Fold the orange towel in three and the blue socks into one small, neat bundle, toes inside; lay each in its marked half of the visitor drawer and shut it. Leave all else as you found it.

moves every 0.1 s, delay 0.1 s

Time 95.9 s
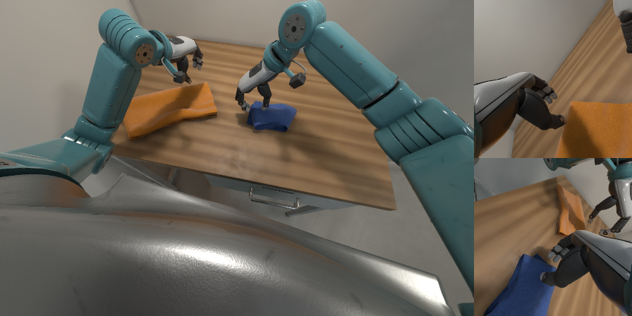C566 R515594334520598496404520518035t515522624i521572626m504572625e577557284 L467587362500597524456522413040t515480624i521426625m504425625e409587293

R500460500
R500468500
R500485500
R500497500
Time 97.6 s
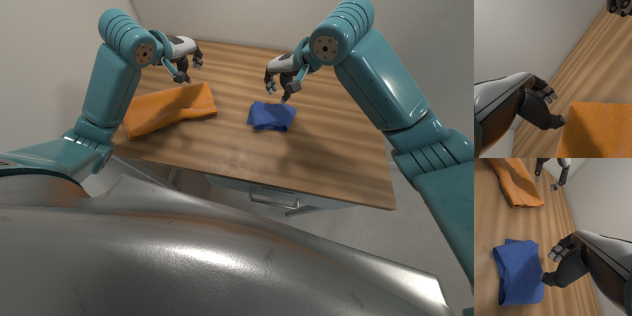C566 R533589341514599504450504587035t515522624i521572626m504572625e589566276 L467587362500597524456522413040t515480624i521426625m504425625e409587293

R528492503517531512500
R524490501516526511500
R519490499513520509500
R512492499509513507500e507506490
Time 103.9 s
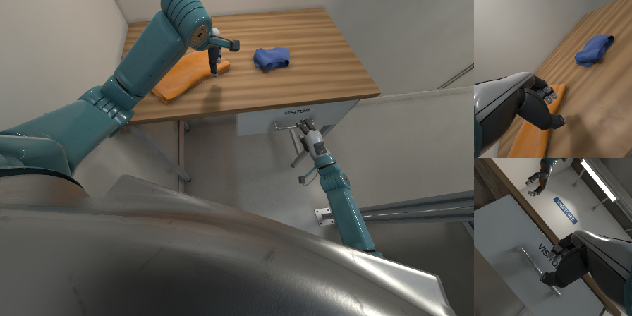C566 R562631335488554583473418550036t515521624i521572626m504572625e576607215 L485586367500600510494510401040t515480624i521426625m504425625e424575312

R497512520
R498511518
R498507512
hold
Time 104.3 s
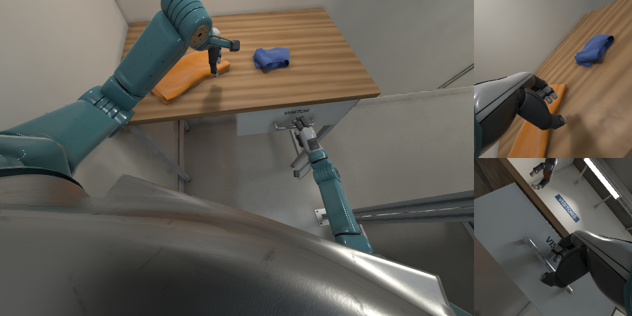C566 R561636343489554583473417550036t515521624i521572626m504572625e572607225 L485586367500600510494510401040t515480624i521426625m504425625e424575312

hold
Rt501503500i500495500m500497500
Rt501506500i500493500m500495500
Ri500493500m500495500
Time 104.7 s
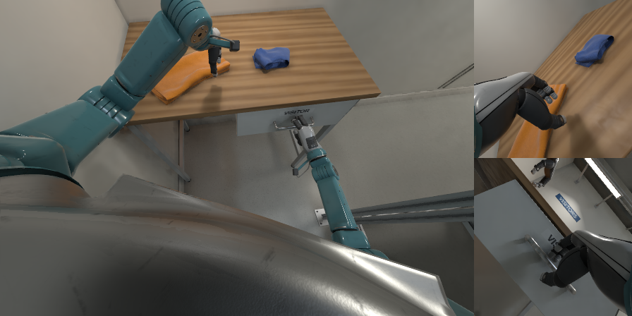C566 R561637344489554583473418550034t515522624i521571626m504572625e571607226 L485586367501600510494510401040t515480624i521426625m504425625e424575312

Rt500505500i500493500m500495500
Rt500504500i500493500m500495500
Rt500504500i500493499m500495500
Rt500504500i500493499m500495500
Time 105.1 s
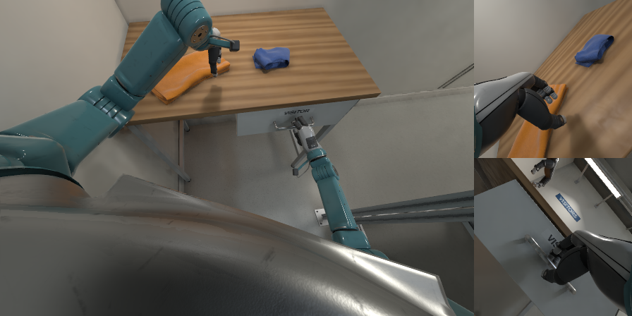C566 R561637344489554583473418550020t515528624i521562626m504565625e571607226 L485586367501600510494510401040t515480624i521426625m504425625e424575312

Rt500504500i500498499m500495500
Rt500504500m500495500
Rt500505500m500495500
Rt499505500m500495500
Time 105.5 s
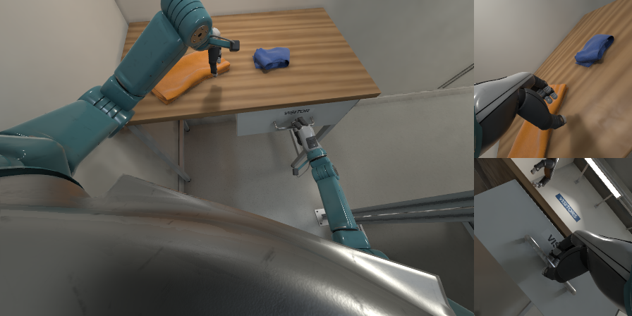C566 R561637344489554583473418550011t516533624i521560626m504559625e571607226 L485586367501600510494510401040t515480624i521426625m504425625e424575312

Rt499505500i500499500m500499500
Rt500505500
Rt501505498i500495498m500497498
Rt501510496i499491497m500494497
Rt501514494i499488496m500492497
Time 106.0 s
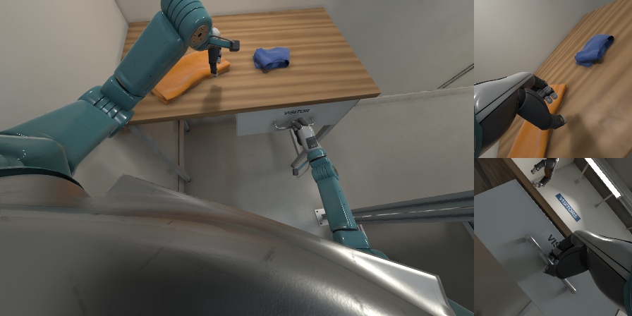C566 R561637344489554583473418550006t515538625i521561626m504558626e571607226 L485586367501600510494510401040t515480624i521426625m504425625e424575312

hold
hold
hold
R503499486
R505499472
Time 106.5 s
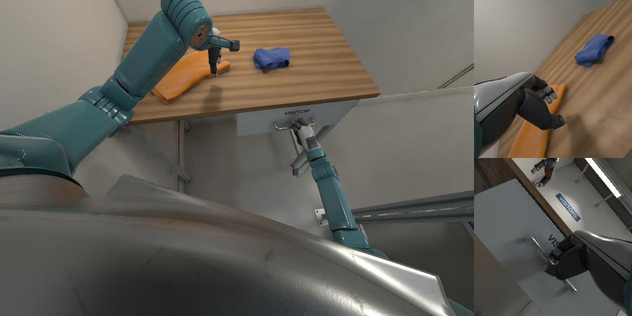C566 R561637344489554583473418550003t516539624i521558625m504555626e571607226 L485586367501600510494510401040t515480624i521426625m504425625e424575312

R506498463500499500500
R506498460499499500500
R507498455498500500500
R508498450496500499500
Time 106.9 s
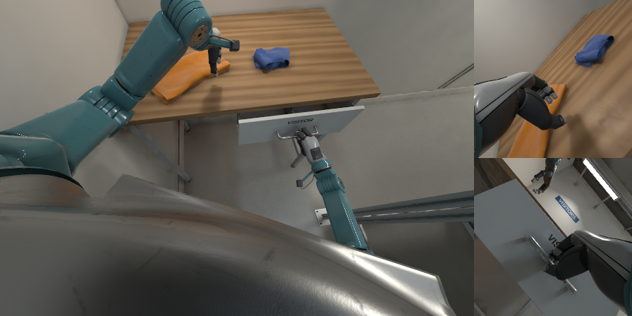C566 R563637331488555583473418551003t516539624i521559625m504555626e574608213 L485586367501600510494510401040t515480624i521426625m504425625e424575312

R508498447496500499500
R508498447496500499500
R508498448496500500500e504483452
R508498448496500500500e502480454
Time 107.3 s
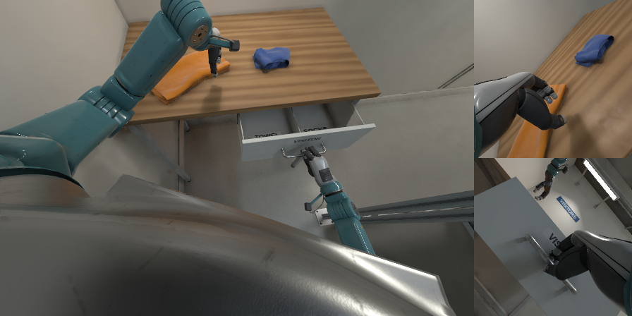C566 R566637310489560579472422556003t516539624i521558625m504555626e578603192 L485586367501600510494510401040t515480624i521426625m504425625e424575312

R508498448496499499500e501477456
R508498447496499499500
R508498448496500499500
R508498449496500499500
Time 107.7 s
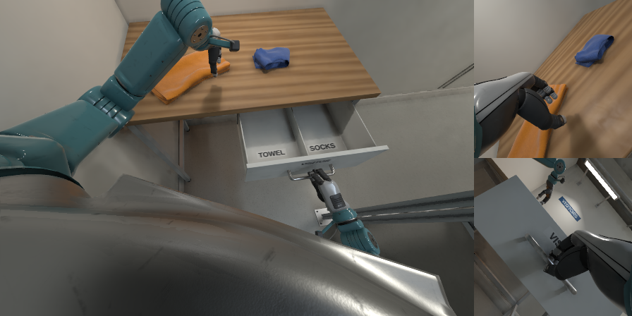C566 R569637288489565575471426561003t516539624i521558625m504555626e579594174 L485586367501600510494510401040t515480624i521426625m504425625e424575312

R507498457496500500500
R505498466
R504498476
R503499480500500500500t499513495
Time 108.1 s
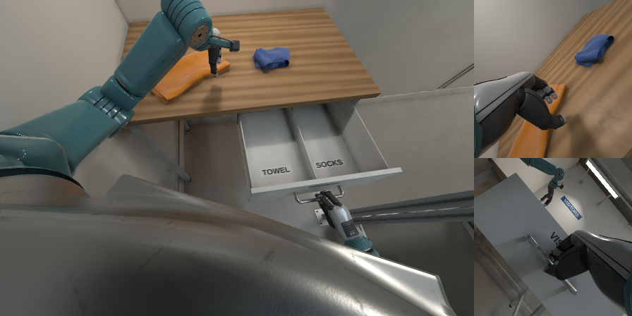C566 R571637270490569571471429565002t516539624i521558625m504554625e577584161 L485586367501600510494510401040t515480624i521426625m504425625e424575312

R503499482
R503499483
R502499489
hold
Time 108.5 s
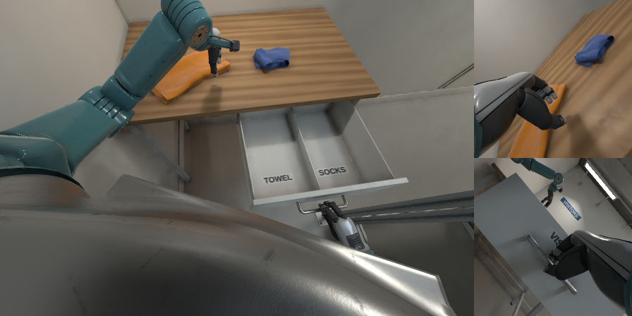C566 R572637262490569571471429565002t516538624i521557625m504554625e575580157 L485586367501600510494510401040t515480624i521426625m504425625e424575312

hold
hold
R500500500t498514495
hold
hold
hold
R500500500
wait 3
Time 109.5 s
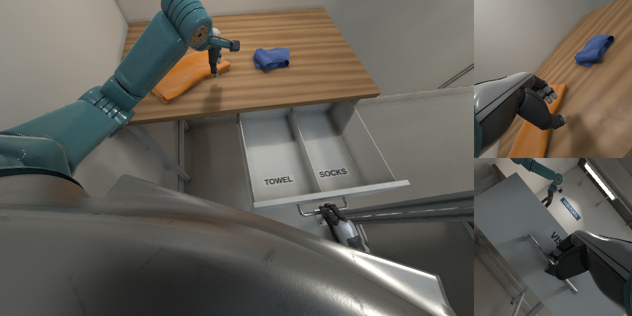C566 R572638261490569571471429565001t515539624i521557625m504554625e574580157 L485586367501600510494510401040t515480624i521426625m504425625e424575312

Rt499509497i500494498m501497499
Rt500502499i500498499m500499499
Rt500499500i500501500m500501500
Rt500499500i500502500m500502500
Rt500499500i500502500m500502500
Rt500498500i500503500m500503500
Rt500493500i500506500m500508500
Rt499486500i500511500m500513500
Rt499486500i500512500m500514500
